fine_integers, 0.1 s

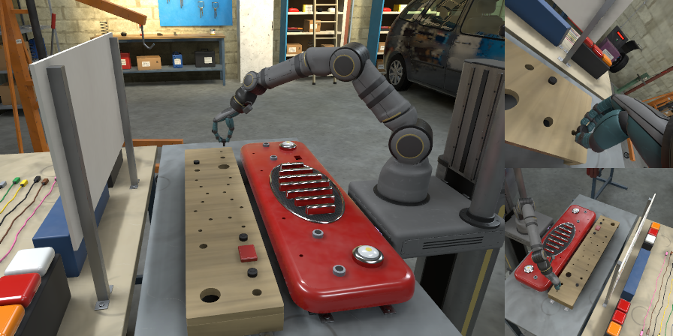R 528 -337 955, 0 0 -100, 94 -34 0, 12, tips 13 26 104, 18 50 105, 3 50 105. Base. Camera 623 846 1374, -15 -90 -41, -99 16 0
52807,-33709,95499,25674,18023,2,1191,1263,2577,10436,1805,5030,10520,345,5027,10517,0,0,0

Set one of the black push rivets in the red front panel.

49571,-31620,96271,24248,20037,5,0,1363,3621,10132,1744,4350,10281,369,4642,10347,2,1,1
